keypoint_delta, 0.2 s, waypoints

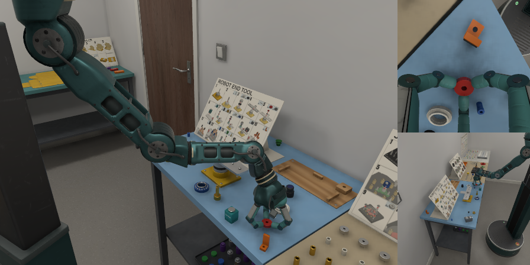R 197 667 718, 0 100 0, -80 0 60, 27, tips 0 -22 136, 19 11 136, -18 10 136. Base. Camera 1529, -1 44 90, 100 2 0

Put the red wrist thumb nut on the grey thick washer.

R494471514488500510511500489t500503498i495496497m506496497 B500500500
